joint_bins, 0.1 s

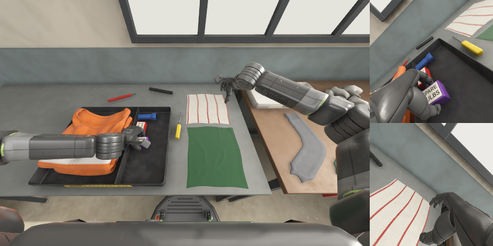R joints 80 45 -79 95 47 -65 56, 604 -210 131, 10 0 -100, 100 0 10, 73, tips 15 3 124, 24 90 125, 6 91 125, -10 40 66, -22 39 60. L joints 85 62 -115 136 20 -69 94, 380 216 30, 6 0 -100, -100 0 -6, 44, tips 15 -16 124, 24 -74 125, 6 -74 125, -10 -43 56, -22 -41 51. Torso joints 279. Base. Head 0 50. Camera 94 0 561, 60 0 -80, 0 -100 0

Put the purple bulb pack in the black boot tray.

128 128 128 128 128 128 128 195 128 128 128 128 128 128 128 128 128 128 128 128 128 128 128 128 128 128 128 129 128 128 76 128 128 128 128 128 128 128 128 128 128 128 128 128 128 128 128 128 128 128 128 128
